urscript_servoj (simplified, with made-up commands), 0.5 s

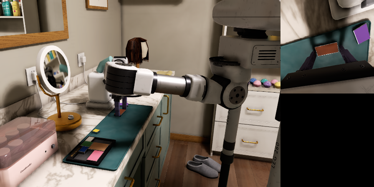R joints -12 99 91 109 81 85 107, 590 -321 23, 0 -1 -100, -40 -92 1, 77. Torso joints 530. Camera 612 737 444, -10 -95 -30, -99 10 1
servoj([-0.2141, 1.7338, 1.5925, 1.9009, 1.4209, 1.4920, 1.8708])
rq_move(77)
set_torso([0.530])

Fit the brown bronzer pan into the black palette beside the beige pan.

servoj([-0.2219, 1.7517, 1.5678, 1.9009, 1.3956, 1.5092, 1.8675])
rq_move(97)
